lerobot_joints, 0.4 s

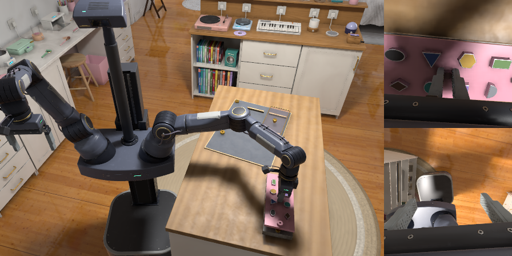R joints -12 10 14 67 -22 110 20, 397 -202 1284, 0 0 -100, 0 -100 0, 110. L joints -97 -60 -92 53 -78 95 -134, 377 678 950, 4 -5 -100, -97 25 -6, 13. Torso joints 531. Base. Camera 1145 317 1983, -76 1 -65, 2 100 -1
{"right_j1.pos": -12.1, "right_j2.pos": 10.5, "right_j3.pos": 14.0, "right_j4.pos": 67.1, "right_j5.pos": -21.9, "right_j6.pos": 110.4, "right_j7.pos": 19.8, "right_grip.pos": 100, "left_j1.pos": -97.2, "left_j2.pos": -60.1, "left_j3.pos": -92.2, "left_j4.pos": 53.1, "left_j5.pos": -78.2, "left_j6.pos": 95.4, "left_j7.pos": -134.2, "left_grip.pos": 12, "t1.pos": 531.1, "forward.pos": 0.0, "left.pos": 0.0, "turn_left.pos": 0.0}

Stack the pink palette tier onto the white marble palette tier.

{"right_j1.pos": -11.9, "right_j2.pos": 10.3, "right_j3.pos": 14.0, "right_j4.pos": 67.4, "right_j5.pos": -21.8, "right_j6.pos": 110.3, "right_j7.pos": 19.7, "right_grip.pos": 100, "left_j1.pos": -97.5, "left_j2.pos": -58.7, "left_j3.pos": -93.1, "left_j4.pos": 55.0, "left_j5.pos": -79.6, "left_j6.pos": 95.1, "left_j7.pos": -132.4, "left_grip.pos": 0, "t1.pos": 531.5, "forward.pos": 0.1, "left.pos": 0.0, "turn_left.pos": 0.0}
